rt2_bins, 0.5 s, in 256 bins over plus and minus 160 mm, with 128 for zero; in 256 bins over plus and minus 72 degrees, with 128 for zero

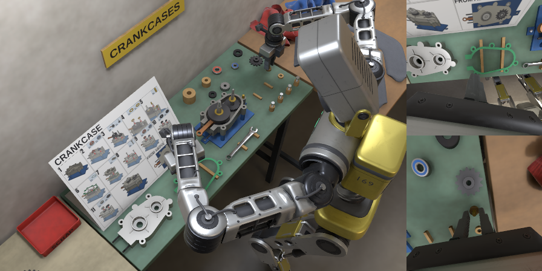R 407 -390 29, 0 0 -100, -19 -98 0, 22. L 408 246 131, 0 0 -100, -49 -87 0, 0. Base. Camera 40 769 1282, 28 -48 -83, -87 -50 0

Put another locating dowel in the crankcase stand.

0 128 128 125 128 128 128 255 128 128 128 128 128 128 255 128 128 128
